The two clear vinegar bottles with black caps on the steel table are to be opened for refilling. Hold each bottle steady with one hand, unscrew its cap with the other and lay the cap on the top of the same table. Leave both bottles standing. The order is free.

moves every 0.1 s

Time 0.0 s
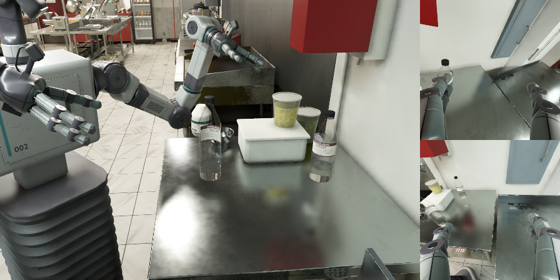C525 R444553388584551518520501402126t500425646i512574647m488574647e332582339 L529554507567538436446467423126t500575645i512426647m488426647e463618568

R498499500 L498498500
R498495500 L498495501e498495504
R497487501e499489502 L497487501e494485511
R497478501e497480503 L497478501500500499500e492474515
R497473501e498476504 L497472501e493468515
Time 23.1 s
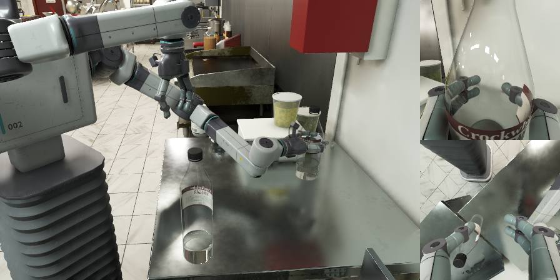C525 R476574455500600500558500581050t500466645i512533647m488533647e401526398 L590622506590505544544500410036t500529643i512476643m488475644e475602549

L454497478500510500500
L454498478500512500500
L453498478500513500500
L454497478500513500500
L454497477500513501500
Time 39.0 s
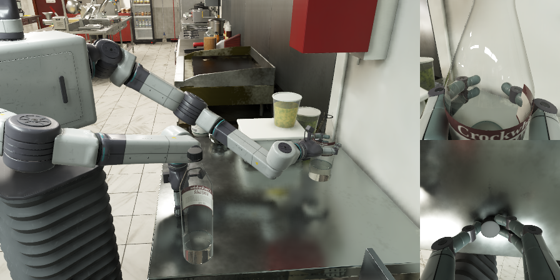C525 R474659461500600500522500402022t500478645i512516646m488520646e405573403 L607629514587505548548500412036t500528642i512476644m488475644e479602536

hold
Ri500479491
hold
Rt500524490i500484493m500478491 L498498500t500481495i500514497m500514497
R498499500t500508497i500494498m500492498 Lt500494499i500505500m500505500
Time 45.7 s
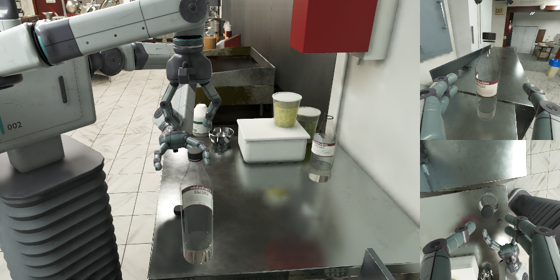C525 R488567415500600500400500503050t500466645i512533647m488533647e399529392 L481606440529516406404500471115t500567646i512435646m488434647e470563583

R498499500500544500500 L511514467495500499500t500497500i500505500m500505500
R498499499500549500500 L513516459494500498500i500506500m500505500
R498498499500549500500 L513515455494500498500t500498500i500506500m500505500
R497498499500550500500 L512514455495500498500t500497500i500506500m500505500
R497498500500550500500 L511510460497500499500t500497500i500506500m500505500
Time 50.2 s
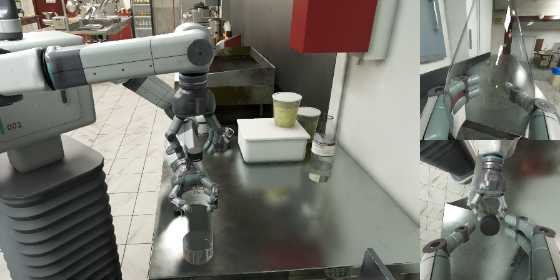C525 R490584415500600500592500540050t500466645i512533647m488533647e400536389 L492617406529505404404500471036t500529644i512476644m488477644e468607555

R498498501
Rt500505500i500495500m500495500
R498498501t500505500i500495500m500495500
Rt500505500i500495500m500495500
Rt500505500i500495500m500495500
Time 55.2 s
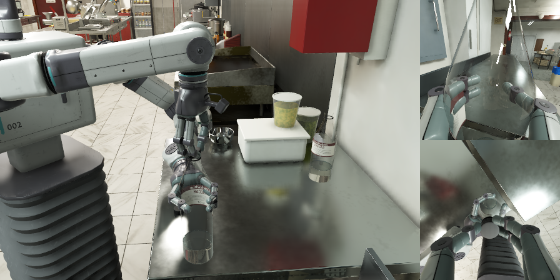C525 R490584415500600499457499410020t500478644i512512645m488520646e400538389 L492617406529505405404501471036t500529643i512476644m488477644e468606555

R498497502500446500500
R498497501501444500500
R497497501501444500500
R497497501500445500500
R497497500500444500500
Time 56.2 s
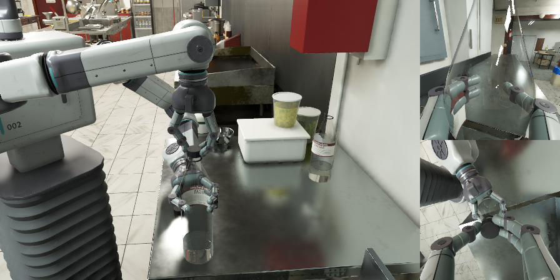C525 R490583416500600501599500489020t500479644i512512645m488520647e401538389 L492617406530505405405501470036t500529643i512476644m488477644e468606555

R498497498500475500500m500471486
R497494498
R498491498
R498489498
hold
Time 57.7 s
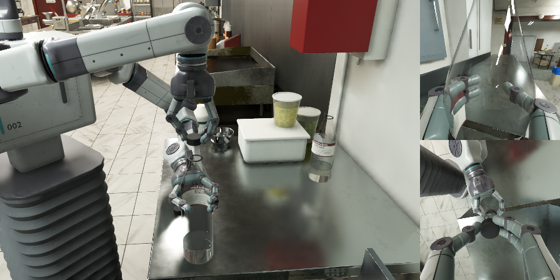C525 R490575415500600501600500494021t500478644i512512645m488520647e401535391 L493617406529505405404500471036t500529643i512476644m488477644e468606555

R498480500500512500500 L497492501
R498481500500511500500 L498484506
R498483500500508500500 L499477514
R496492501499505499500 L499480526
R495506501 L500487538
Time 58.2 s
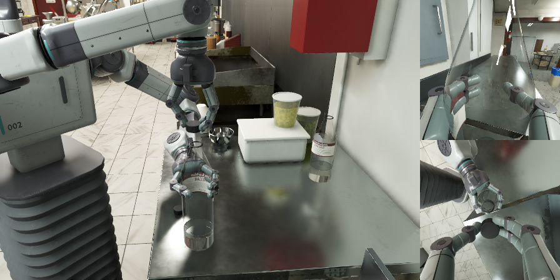C525 R490568416500600500597500478021t500478644i512512645m488520647e401531394 L493610414529505404404500471036t500529643i512476644m488476644e470600561

R494522500500501500500 L502494546
R494534500 L502497549500501500500e497455540
R493544501 L503499550500502500500
R492549500 L503498548
R492552500 L503498548500502500500
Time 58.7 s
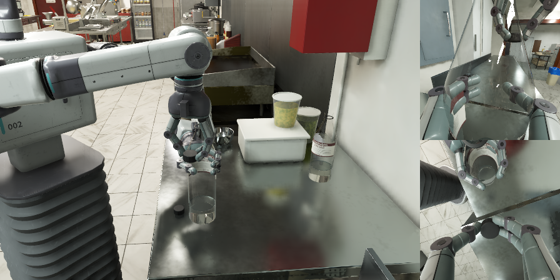C525 R488586416500600500597500477021t500478644i512512645m488520647e399539386 L495610437528504404404500472036t500529643i512476644m488476644e469574580

R491552501 L502498549
R492552502 L502497550501502500500
R492553501 L502498551
R493552501 L503498551500501499500
R495552500 L504498550499501499500
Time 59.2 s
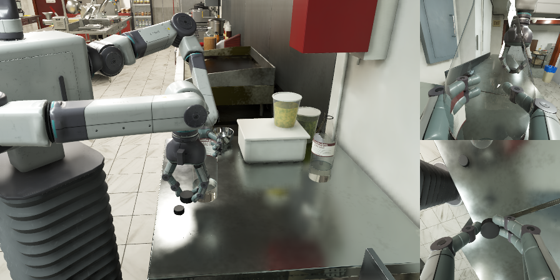C525 R485614416500600500597500477021t500478644i512512645m488520647e397553381 L496610463525505403403500475036t500529643i512476644m488476644e469538582

R496553501t500519493i500493498m500476489 L504498550
R496552500 L504498550500501500500
R496553501 L504498552
R497550500 L503498552500501500500
R498544500 L502499549500501500500
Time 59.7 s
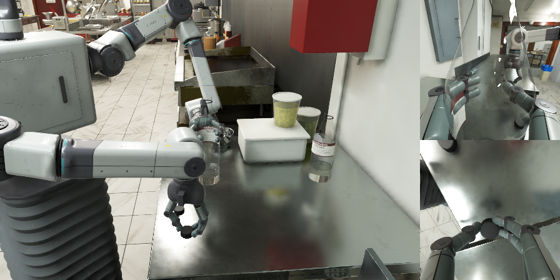C525 R484644417500600500597501477021t500478644i512512645m488520646e397566383 L498610491523505403403500477036t500529643i512476644m488476644e466521579

R498535500t500521492i500492497m500475489 L503500544
R498526500t500519492i500493497m500476489 L502502535
R498519500 L501506526
R498514499 L500508517
R499512499 L500509510
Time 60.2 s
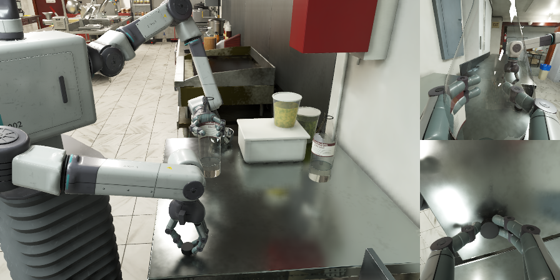C525 R484656417500600500597500477021t500478644i512512645m488520646e397573386 L500613505522504403403500478036t500529643i512476644m488476644e465519579

R498509499 L499509505
R498503500 L498509502
L498506501t500471489i500510499
L498502500
hold
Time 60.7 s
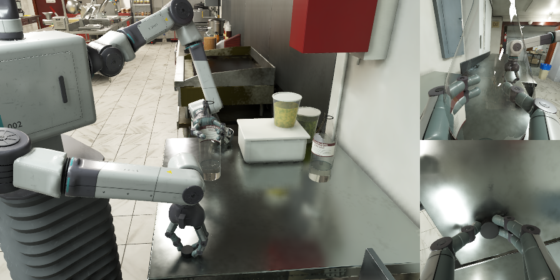C525 R483658417500600500597500477021t500478644i512512645m488520646e398574386 L499617506522504403403500478036t500529643i512476644m488476644e466523580

Ri500494498 L499500500501500500500
hold
hold
hold
Rt500515495i500496499m500482493 Lt500478492i500508499m500512498
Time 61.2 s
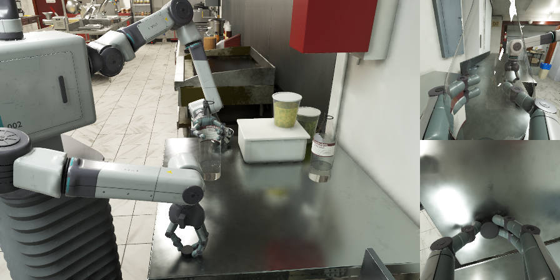C525 R484658417500600500597500477021t500478644i512512645m488520646e398574387 L500617506522505403403500478036t500529643i512476644m488476644e466523580

R499498500t500505499i500498500m500494498 Lt500492498i500503500m500504500
R499497500t500499500i500501500m500501500 Lt500501500i500499500m500499500
Rt500499500m500501500 Lm500499500
R498497500t500498500i500502500m500501500 Lt500499500i500498500m500499500
R498496500t500498500i500503500m500502500 L498499500t500500499i500498500m500498500
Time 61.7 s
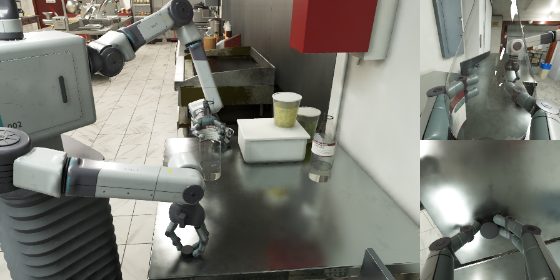C525 R484658417500600500597500477026t500475645i512514646m488522646e398574386 L500617506522505403403500478043t500534644i512473644m488474644e466523580

R499491500t500494500i500508500m500506500 Lt500504500i500492501m500492501
R499485500t500488500i500519500m500512500 Lt500512501i500484501m500483501
R498479500t500484500i500522501m500515500 Lt500520501i500476501m500474501
R498473500t500482500i500523501m500517500 Lt500522501i500477501m500477501
R498465499t500485500i500518500m500516500 Lt500518501i500481501m500481501
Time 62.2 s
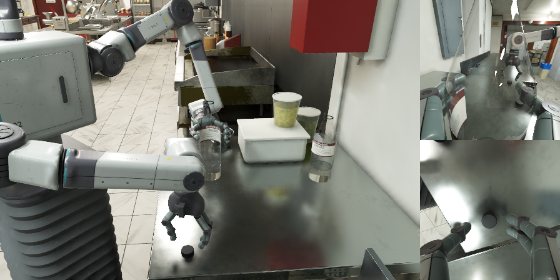C525 R484648417500600500597500477066t500456645i512539647m488540647e397570384 L500617506522505403403500478091t500556645i512447646m488447647e466523580

R498457500t500491500i500512500 Lt500517500i500484500m500484500
R498451500t500497500 Lt500514500i500485500m500485500
R498449500m500502500 Lt500506501
R498449500 Lt500503500
R498455501 L498498501
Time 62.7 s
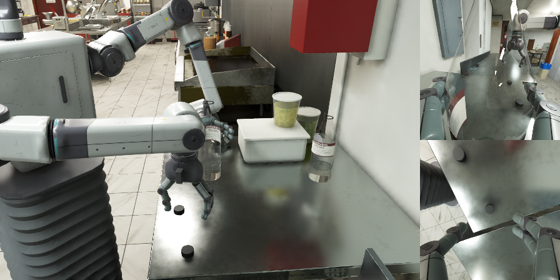C525 R483624417500600500597500477080t500451645i512548647m488548647e397559380 L500617506522505403403500478123t500570646i512430646m488430647e466523580

R498466500 L497497507
R499475500 L495496514
R499485499 L494496522
L493496529
L492495538
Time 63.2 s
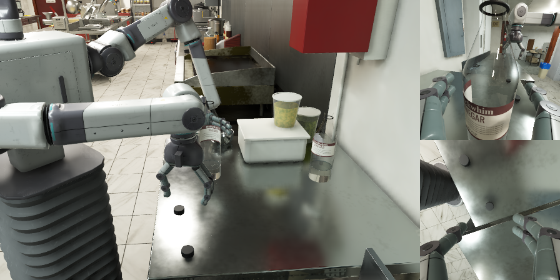C525 R484616417500600500597500477080t500451645i512548647m488548647e397554380 L498616515522505403403500478124t500571645i512430646m488430647e465521579

L492494544
L497494547
L501495547
R498499500 L495494542
L485494534
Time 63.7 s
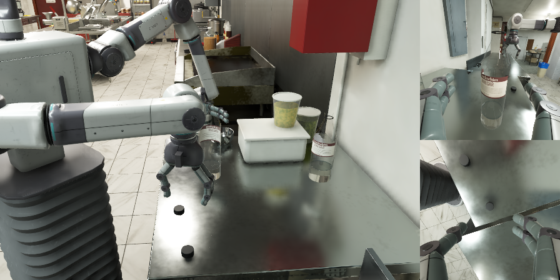C525 R484616417500600500597500477080t500451645i512548647m488548647e397554380 L496613539522505403403500478124t500571645i512430646m488430647e464519579

L481494524
L484494516
L490496507
hold
hold
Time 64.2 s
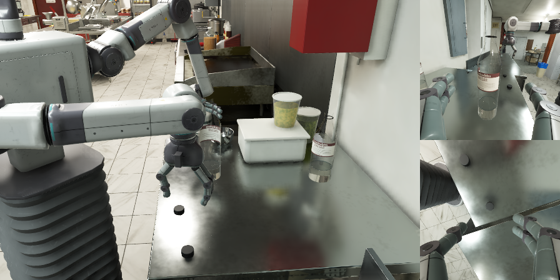C525 R484616417500600500597500477080t500451645i512548647m488548647e397554380 L491612545522505403403500478124t500571645i512430646m488430647e464518579

hold
hold
hold
hold
hold
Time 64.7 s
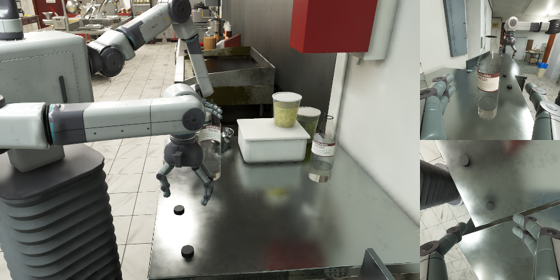C525 R484616417500600500597500477080t500451645i512548647m488548647e397554380 L491612545522505403403500478124t500571645i512430646m488430647e464518579

hold
hold
hold
hold
hold
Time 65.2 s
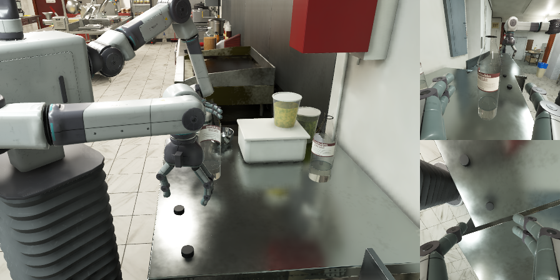C525 R484616417500600500597500477080t500451645i512548647m488548647e397554380 L491612545522505403403500478124t500571645i512430646m488430647e464518579

done
